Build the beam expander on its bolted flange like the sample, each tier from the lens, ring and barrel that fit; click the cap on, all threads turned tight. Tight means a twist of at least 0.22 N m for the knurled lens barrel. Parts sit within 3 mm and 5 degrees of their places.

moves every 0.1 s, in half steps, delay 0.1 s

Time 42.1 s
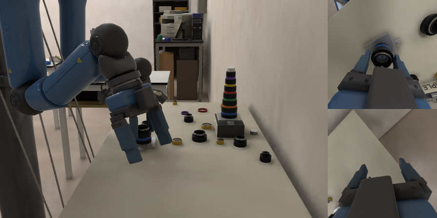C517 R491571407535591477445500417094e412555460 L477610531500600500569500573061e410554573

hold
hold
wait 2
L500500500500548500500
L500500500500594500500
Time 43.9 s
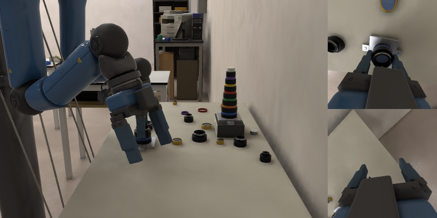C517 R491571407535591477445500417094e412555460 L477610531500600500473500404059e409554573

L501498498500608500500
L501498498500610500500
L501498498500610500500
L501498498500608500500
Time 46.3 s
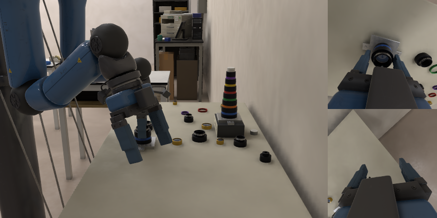C517 R491571407535591477445500417094e412555460 L477610531500600500478500598067e409554573

L500500500500392500500
L500500500500392500500
L500500500500392500500
L500500500500392500500
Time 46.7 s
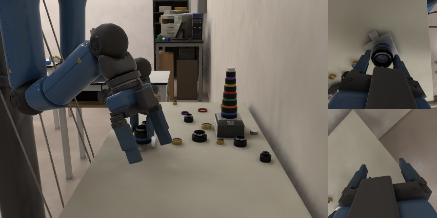C517 R491571407535591477445500417094e412555460 L477610531500600500413500549067e409554573

L500498500500392500500
L500498500500392500500
L500500500500392500500
L500500500500392500500
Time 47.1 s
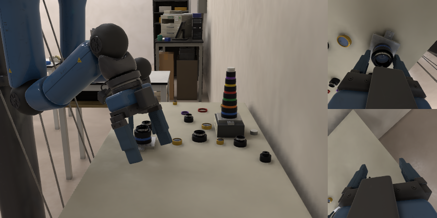C517 R491571407535591477445500417094e412555460 L477610531500600500405500468067e409554573

L500500500500390500500
L500500500500390500500
L500500500500392500500
L500500500500392500500
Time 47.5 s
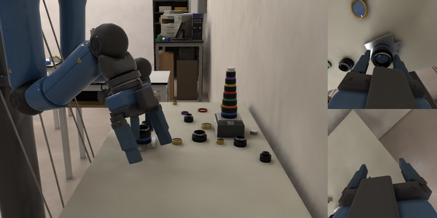C517 R491571407535591477445500417094e412555460 L477610531500600500460500408067e410554573

L500500500500392500500
L500498500500392500500
L498498499500392500500
L498500499500392500500
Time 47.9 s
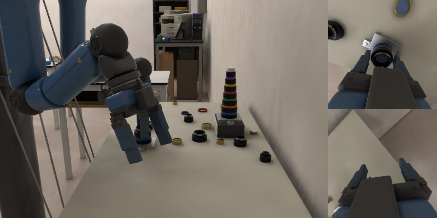C517 R491571407535591477445500417094e412555460 L477610531500600500542500409067e410554573

L500500500500392500500
L500500500501390498500
L500500500501392498500
L500500500500392500500
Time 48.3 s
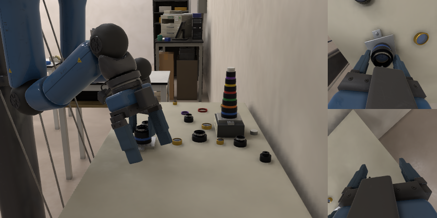C517 R491571407535591477445500417094e412555460 L477610531500600500595500470067e409554573

L500498500498392499500
L500500500500392500500
L499500502500390500500
L500498500500398500500
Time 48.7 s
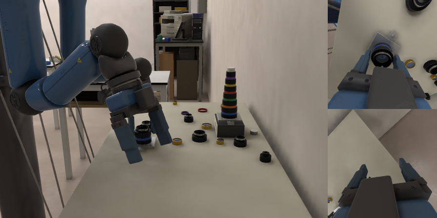C517 R491571407535591477445500417094e412555460 L477610531500600500586500551067e409554573

L500500500500438500500
L500500500
hold
L500500500500500500484
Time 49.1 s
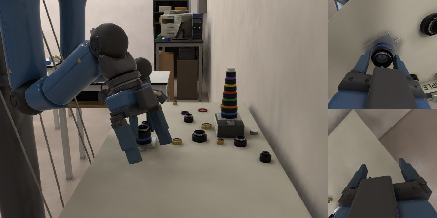C517 R491571407535591477445500417094e412555460 L477610531500600500569500573067e409554573

hold
hold
hold
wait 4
L500498500500546500500
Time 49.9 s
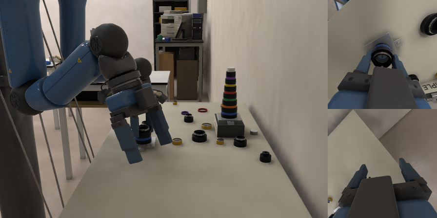C517 R491571407535591477445500417094e412555460 L477610531500600500569500573059e409554573

L500498500500594500500
L500498500500608500500
L500498500500608500500
L500498500500608500500
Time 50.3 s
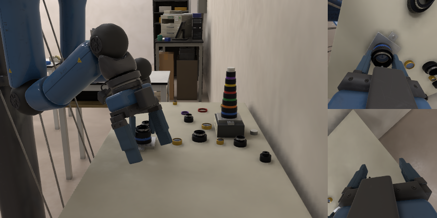C517 R491571407535591477445500417094e412555460 L477610531500600500599500515059e409554573

L500498500500608500500
L500498500500608500500
L500498500500608500500
L500498500500610500500
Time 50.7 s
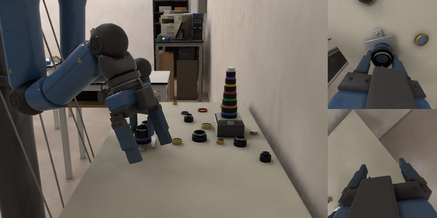C517 R491571407535591477445500417094e412555460 L477610531500600500577500437059e409554573

L500498500500610500500
L500498500500608500500
L500498500500608500500
L500498500500608500500
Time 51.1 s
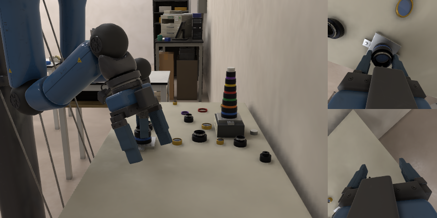C517 R491571407535591477445500417094e412555460 L477610531500600500504500400059e409554573

L501498498500608500500
L501498498500610500500
L501498498500610500500
L501498498500608500500
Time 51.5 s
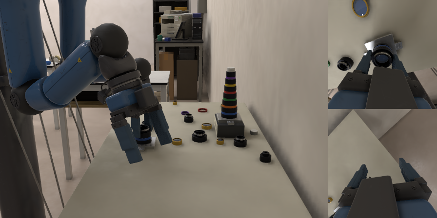C517 R491571407535591477445500417094e412555460 L477610532500600500428500430059e409554573

L501498498500608500500
L501498498500608500500
L501498498500608500500
L501498498500610500500
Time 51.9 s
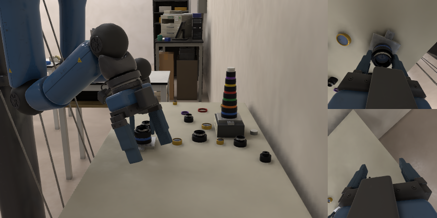C517 R491571407535591477445500417094e412555460 L477610532500600500400500506059e409554573

L501498498500610500500
L501498498500608500500
L501496498500608500500
L501496498500608500500
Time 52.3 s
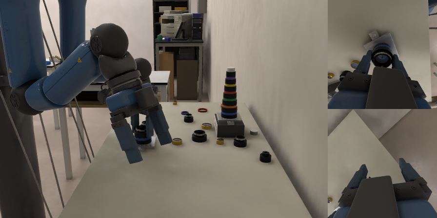C517 R491571407535591477445500417094e412555460 L477611532500600500438500578059e409554573

L499496498500608500500
L499496498500608500500
L498496499500602500510
L500496500500562500508
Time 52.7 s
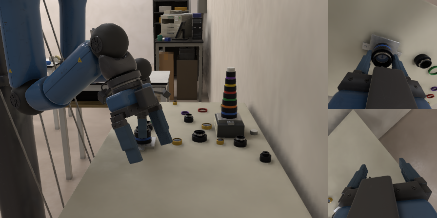C517 R492571407535591477445500417094e412555460 L477611531500600500516500599059e409554573

L500496500500520500500
hold
L498500499500492500500
L500500500500454500500
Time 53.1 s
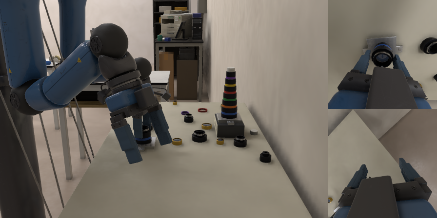C517 R491571407535591477445500417094e412555460 L477610531500600500532500595067e409554573

L499500502500412500500
L500500500500394500500
L498500499500392500500
L500500500500392500500
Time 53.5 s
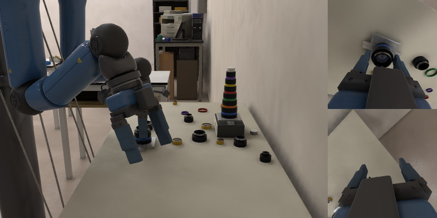C517 R491571407535591477445500417094e412555460 L477610531500600500468500595067e409554573

L500500500500392500500
L500500500500392500500
L500500500500392500500
L500498500500390500500
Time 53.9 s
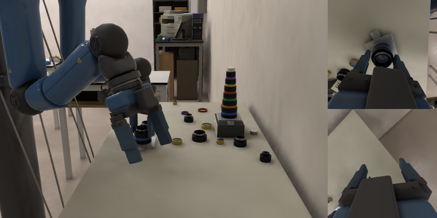C517 R491571407535591477445500417094e412555460 L477610531500600500408500540067e409554573

L500498500500390500500
L500500500500392500500
L500500500500400500500
L500500500500438500500
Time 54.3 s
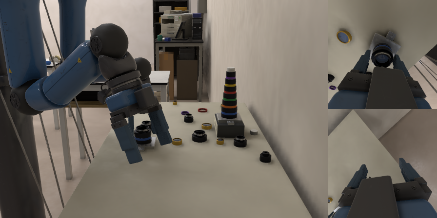C517 R491571407535591477445500417094e412555460 L477610531500600500409500459067e409554573

hold
hold
L500498500500500500484
hold
hold
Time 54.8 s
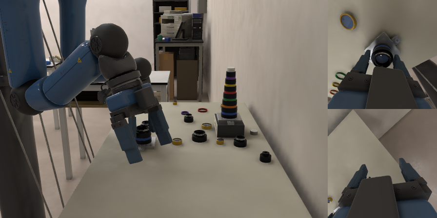C517 R491571407535591477445500417094e412555460 L477610531500600500418500443067e409554573

hold
hold
hold
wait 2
L500500500500544500490
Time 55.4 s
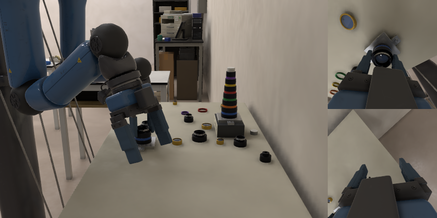C517 R491571407535591477445500417094e412555460 L477610531500600500418500443059e409554573

L500500500500588500500
L500500500500602500500
L500500500499602502500
L500500500499604502500
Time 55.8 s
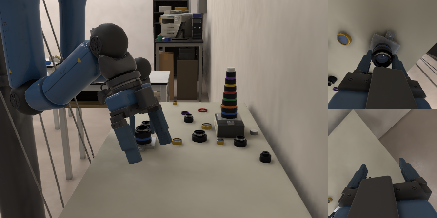C517 R491571407535591477445500417094e412555460 L477610531500600500400500503058e409554573

L500500500500604500500
L500500500500602500500
L500500500500602500500
L502500501500604500500
